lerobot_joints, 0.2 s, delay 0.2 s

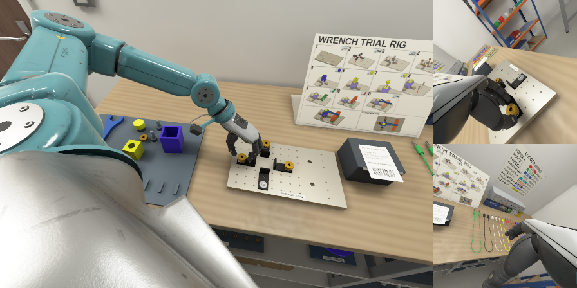R joints 145 50 -124 100 94 -65 46, 537 -279 345, 1 1 -100, 100 0 1, 96, tips 15 -12 123, 21 106 124, 4 106 125. L joints 99 79 -119 119 94 -30 -25, 395 281 52, 2 -3 -100, -57 82 -4, 32, tips 15 -23 125, 24 -70 125, 6 -70 125. Torso joints 345. Base. Head 50 50. Camera 105 59 517, 42 49 -76, 76 -65 0
{"right_j1.pos": 144.6, "right_j2.pos": 50.4, "right_j3.pos": -123.6, "right_j4.pos": 99.5, "right_j5.pos": 94.0, "right_j6.pos": -64.6, "right_j7.pos": 46.4, "right_grip.pos": 100, "right_thumb_x.pos": 15.0, "right_thumb_y.pos": -12.0, "right_thumb_z.pos": 123.1, "right_index_x.pos": 21.2, "right_index_y.pos": 105.6, "right_index_z.pos": 124.2, "right_middle_x.pos": 4.1, "right_middle_y.pos": 106.3, "right_middle_z.pos": 125.3, "left_j1.pos": 99.2, "left_j2.pos": 79.4, "left_j3.pos": -119.3, "left_j4.pos": 119.2, "left_j5.pos": 94.2, "left_j6.pos": -29.8, "left_j7.pos": -24.8, "left_grip.pos": 33, "left_thumb_x.pos": 15.0, "left_thumb_y.pos": -23.5, "left_thumb_z.pos": 124.5, "left_index_x.pos": 23.5, "left_index_y.pos": -70.0, "left_index_z.pos": 125.0, "left_middle_x.pos": 6.4, "left_middle_y.pos": -70.5, "left_middle_z.pos": 125.3, "t1.pos": 345.4, "forward.pos": 0.0, "left.pos": 0.0, "turn_left.pos": 0.0, "pan.pos": 49.7, "tilt.pos": 49.7}

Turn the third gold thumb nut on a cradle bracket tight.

{"right_j1.pos": 144.6, "right_j2.pos": 50.3, "right_j3.pos": -123.6, "right_j4.pos": 99.5, "right_j5.pos": 94.0, "right_j6.pos": -64.6, "right_j7.pos": 46.4, "right_grip.pos": 100, "right_thumb_x.pos": 15.0, "right_thumb_y.pos": -12.0, "right_thumb_z.pos": 123.1, "right_index_x.pos": 21.2, "right_index_y.pos": 105.6, "right_index_z.pos": 124.3, "right_middle_x.pos": 4.0, "right_middle_y.pos": 106.3, "right_middle_z.pos": 125.3, "left_j1.pos": 96.0, "left_j2.pos": 81.5, "left_j3.pos": -117.9, "left_j4.pos": 127.5, "left_j5.pos": 56.1, "left_j6.pos": -31.1, "left_j7.pos": 24.7, "left_grip.pos": 33, "left_thumb_x.pos": 14.7, "left_thumb_y.pos": -22.7, "left_thumb_z.pos": 124.5, "left_index_x.pos": 23.5, "left_index_y.pos": -69.9, "left_index_z.pos": 125.0, "left_middle_x.pos": 6.3, "left_middle_y.pos": -69.9, "left_middle_z.pos": 125.3, "t1.pos": 345.3, "forward.pos": 0.0, "left.pos": -0.2, "turn_left.pos": 0.0, "pan.pos": 49.6, "tilt.pos": 49.6}
